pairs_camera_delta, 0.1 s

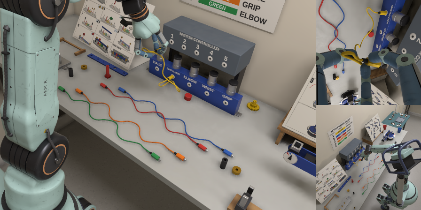R 0 -187 1000, 35 58 74, 82 -56 5, 20, tips 0 -30 139, 12 2 139, -12 1 139. Base. Camera 729, 8 -77 -64

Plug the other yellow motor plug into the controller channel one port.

position x=+4 y=-34 z=+35 rotation rx=+1.2 ry=-11.0 rz=-8.5 grip=-15 thumb thumb_x=+0 thumb_y=+1 thumb_z=+0 index index_x=-12 index_y=-2 index_z=-7 middle middle_x=+12 middle_y=-1 middle_z=-6 | base forward=+0 left=+0 turn_left=+0.0
